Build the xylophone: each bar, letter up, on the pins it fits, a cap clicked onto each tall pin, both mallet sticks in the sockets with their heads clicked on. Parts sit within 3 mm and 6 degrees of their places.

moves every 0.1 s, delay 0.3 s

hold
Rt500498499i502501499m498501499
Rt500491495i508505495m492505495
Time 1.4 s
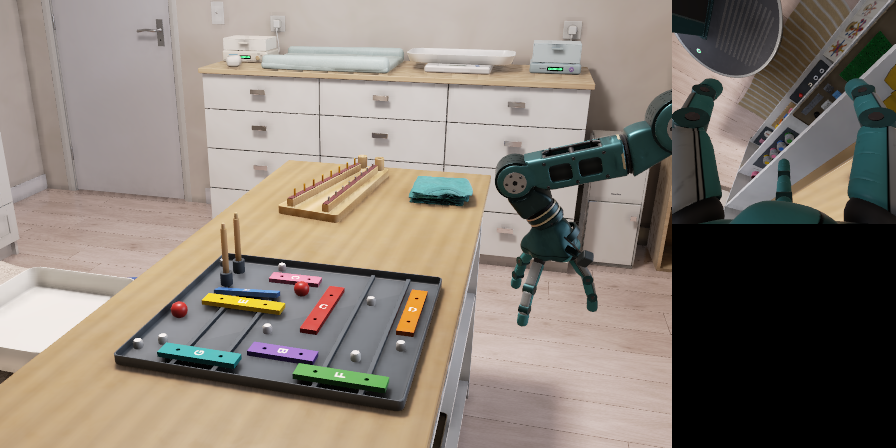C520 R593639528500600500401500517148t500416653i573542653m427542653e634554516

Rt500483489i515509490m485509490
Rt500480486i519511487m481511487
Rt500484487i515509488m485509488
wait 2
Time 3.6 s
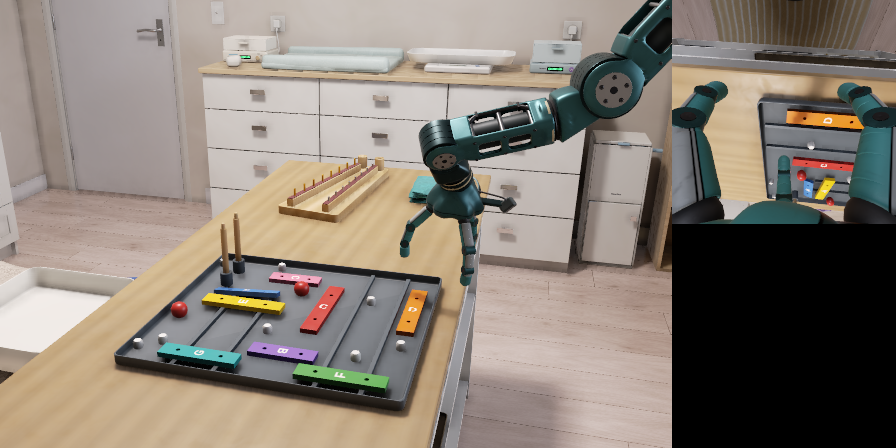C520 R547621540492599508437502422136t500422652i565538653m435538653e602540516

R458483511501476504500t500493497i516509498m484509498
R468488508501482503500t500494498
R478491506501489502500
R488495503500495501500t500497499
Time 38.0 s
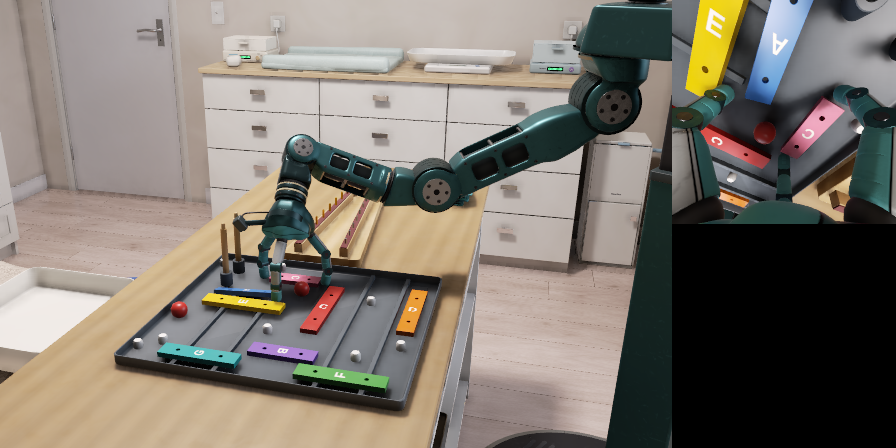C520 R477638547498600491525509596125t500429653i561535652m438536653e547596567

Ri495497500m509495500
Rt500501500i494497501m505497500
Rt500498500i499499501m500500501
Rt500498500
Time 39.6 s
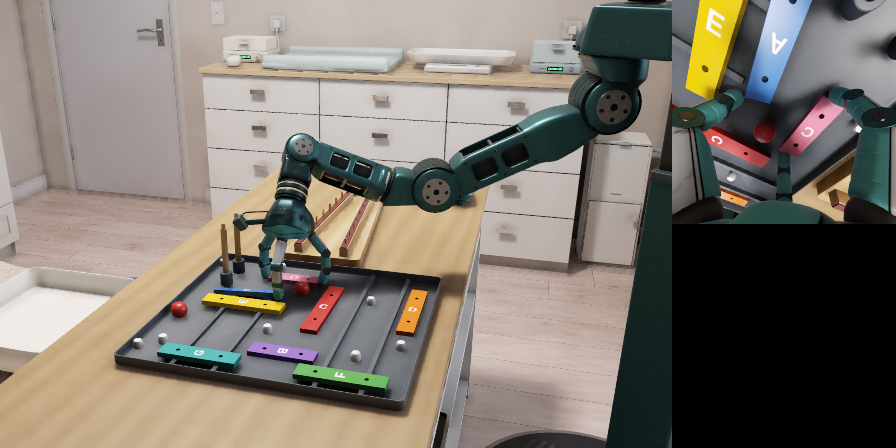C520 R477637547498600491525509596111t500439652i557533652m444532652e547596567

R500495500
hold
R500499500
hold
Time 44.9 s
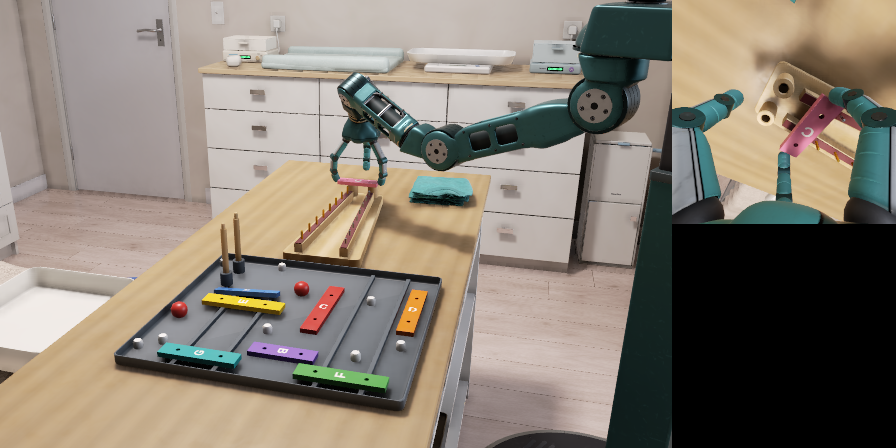C520 R516621670501600507474507404111t500439652i557533652m444532652e559589612

R501501500499499500500
R501503501497499501500
R501504501496500501500
R500504501496500500500
R500506501
R500508501
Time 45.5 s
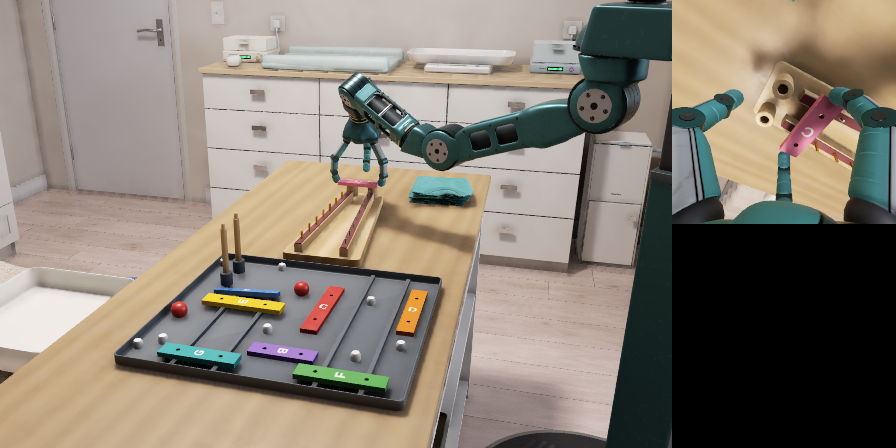C520 R516622670500600504475504403111t500439652i557533652m444532652e560589612

R500510500
R500509500
R500507500
R500506500
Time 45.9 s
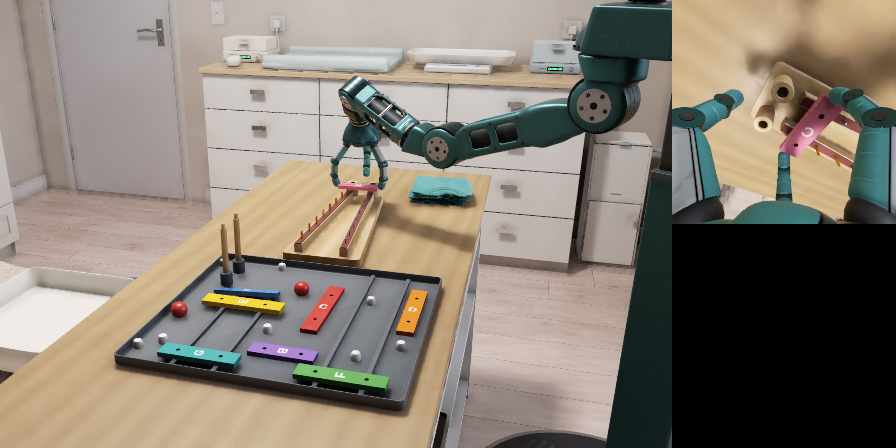C520 R516625670501600502475502403111t500439652i557533652m444532652e560588613

hold
hold
hold
hold
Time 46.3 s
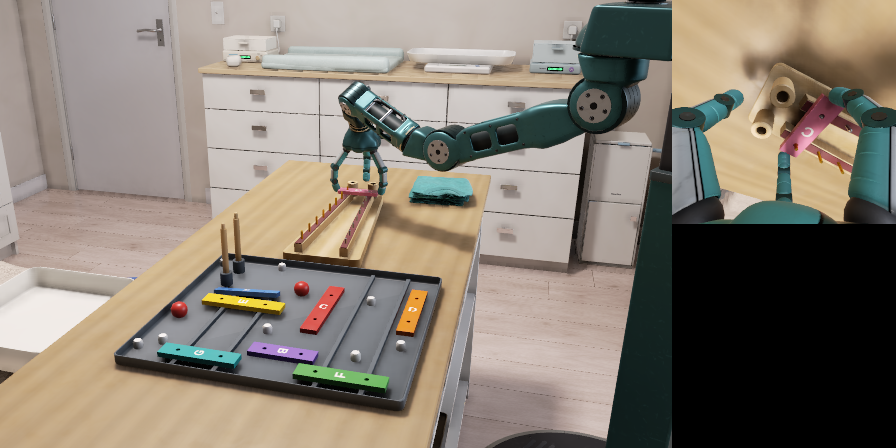C520 R516628670501600502475502403111t500439652i557533652m444532652e561590613

Ri496498501
Rt500496500i499500500m501500500
Rt500492500i503502500m497502500
Rt500491500i504502500m495503500
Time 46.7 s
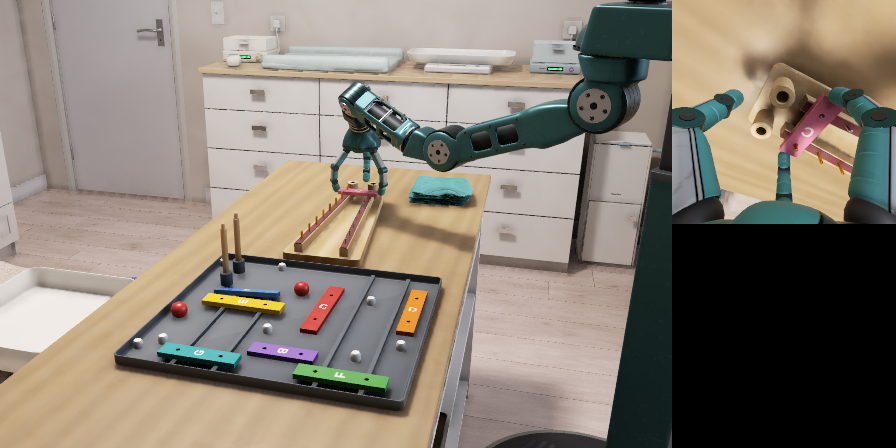C520 R516628670501600502475502403111t500439652i557533653m444532652e561590613

Rm495503500
Rm497502500
Rm499500500
hold
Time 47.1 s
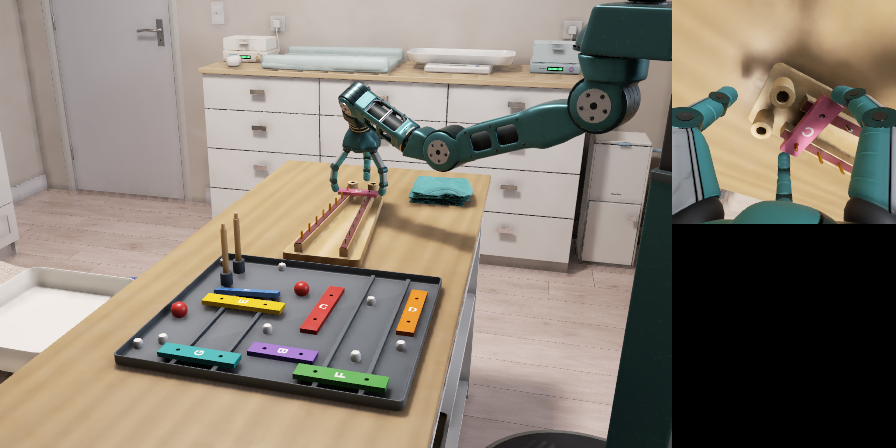C520 R516628670501600502475502403121t500431653i560535653m441534653e561590613

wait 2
R500493494t500503500i498499500m502499500
R500486486500499500500t500509500i493496500m507496500
R498481473501497500500t500512500i490494500m510494500
R497479460502495499500i490494500m510494500
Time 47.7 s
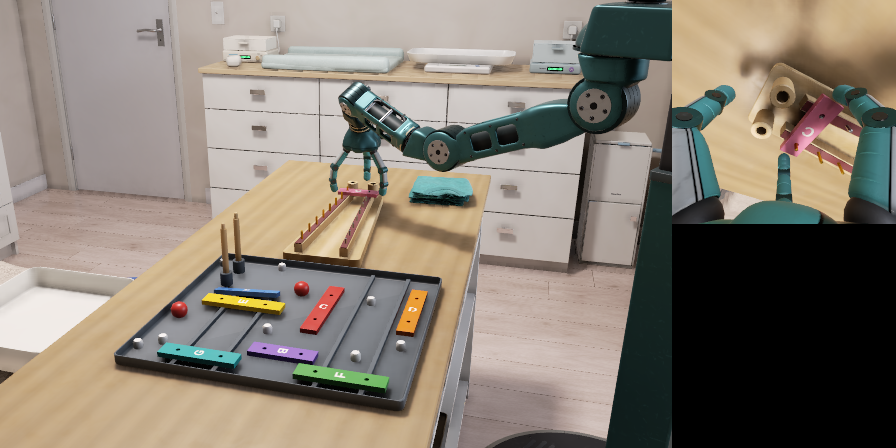C520 R516628670501600502475502403124t500430653i561535653m439535653e561590613

R496477449503493499500t500506500i490494500m510494500
R494477444503492500500t500503500i490494500m510494500
R486476445505491504500t500504500i490494500m510494500
R478474448507491509500t500506500i490494500m510494500
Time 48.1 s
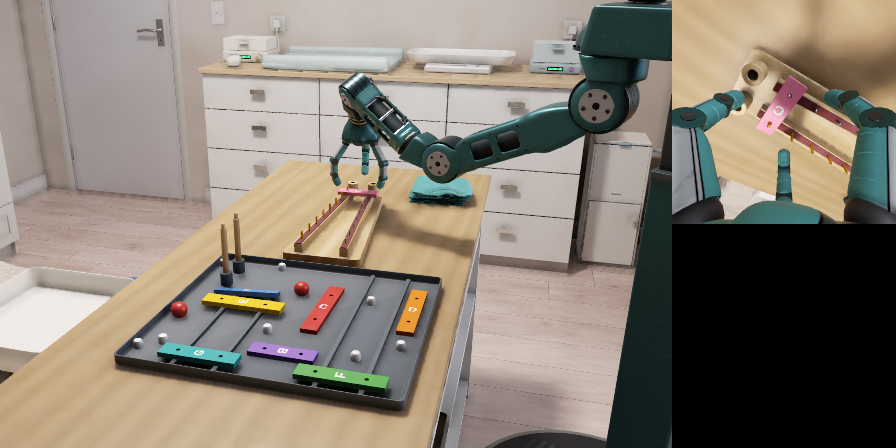C520 R515619657501600504480504402101t500441653i551529653m449529652e559595607

R474476448507491511500t500508500i490494500m510494500
R475480446506491511500t500509500i489494500m510494500
R478485443505491509500t500512500i491495500m510494500
R481488441504491508500t500512500i495497500m505497500
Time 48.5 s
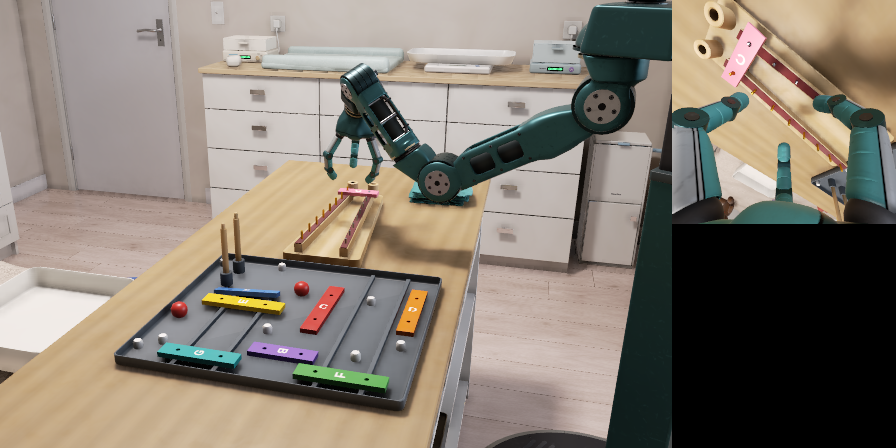C520 R508608634490599513493513401079t500447653i539523653m461523653e555601593

R485493439503491507500t500512500i497498500m504498500
R488497438503491506500t500502499i495497499m504498499
R490499438502491504500t500502499i493496498m507496498
R493500437501491503500t500501500i499500500m501500500
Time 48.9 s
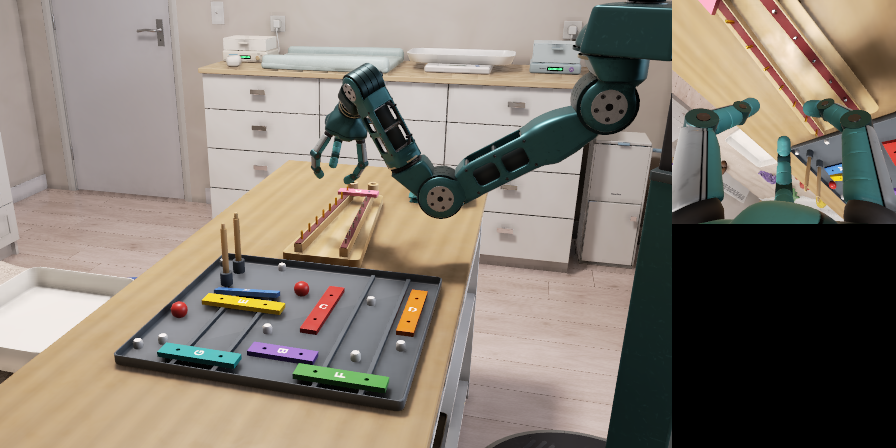C520 R498602609474595518504520402055t500461653i530517653m470517653e552603577

R495501437501490502500t500505499i497499499m503498499
R497501437501490502500t500505500
R499502437502491501500t500502501i503502501m498501501
R502503436502491499500
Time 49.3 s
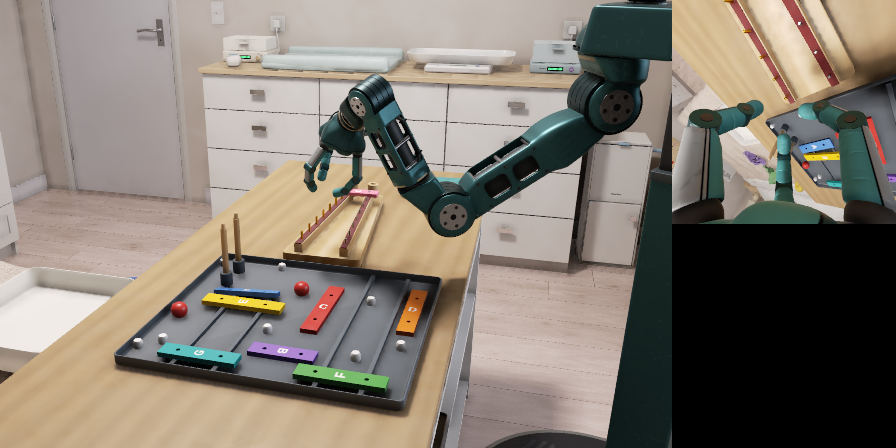C520 R494602582466593518516524404046t500464652i525515652m474515652e553606560

R504504436502490498500
R505504437503490497500m498501500
R507504438505490496500
R510504438506490495500
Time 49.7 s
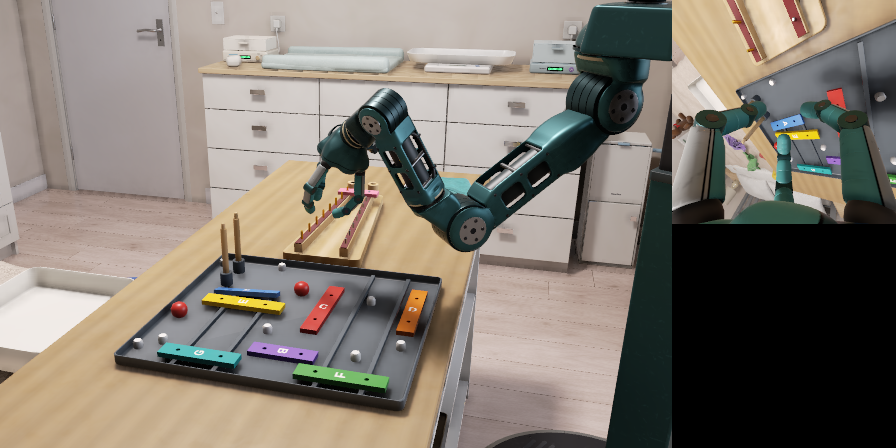C520 R493603554464592516529527408047t500467653i528516653m473515652e557607544

R512504438507490493500
R514504438509490492500
R514505440511490492500
R512505442511491492500
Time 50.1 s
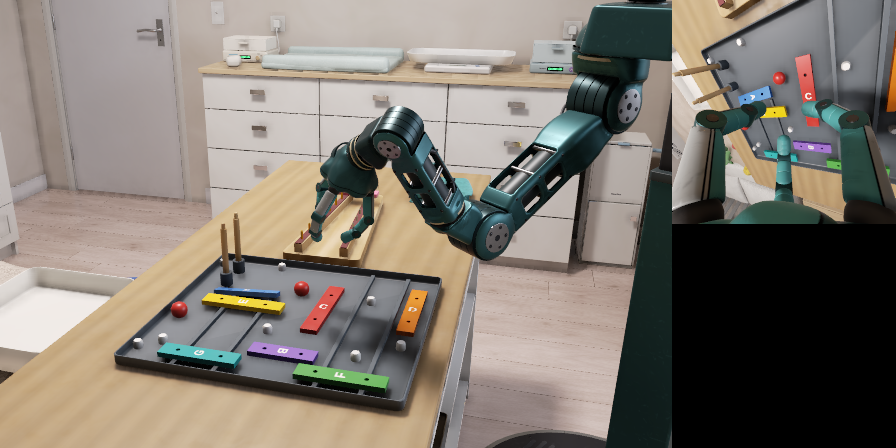C520 R497605527468593518544532416049t500467653i528516653m472516652e562605528

R506507448507492496500
R501509456503494499500
R498509469500496501500
R498506480499497501500
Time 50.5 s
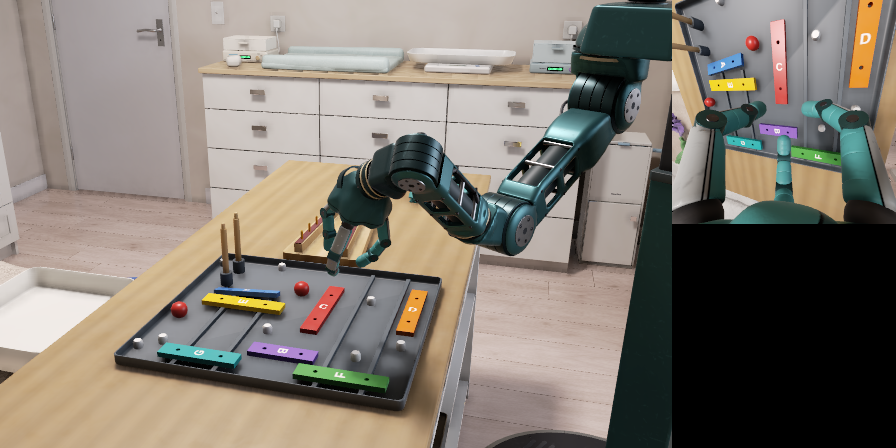C520 R502607501476592529559538429049t500467653i528516653m472516652e567596513

R499503490
hold
hold
hold
